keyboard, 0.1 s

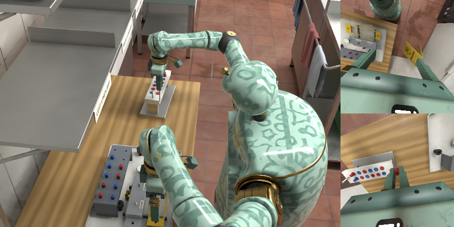R -29 1008 1327, 0 100 -1, -19 -1 -98, 12. L -18 869 646, 0 100 0, -11 0 -99, 110. Base. Camera 1221, 1 66 75, 100 -2 0

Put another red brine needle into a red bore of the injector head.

R> d4 r2 w23 e1 x3
